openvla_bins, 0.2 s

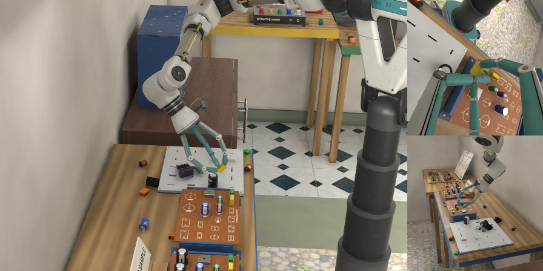R 47 88 1895, 60 79 14, -1 18 -98, 28, tips 0 24 184, 16 6 198, -18 7 198. Base. Camera 1033, 2 -89 -45

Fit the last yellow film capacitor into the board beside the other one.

133 142 105 98 71 115 18 128 128 128 128 128 128 128 128 128 128 128 128
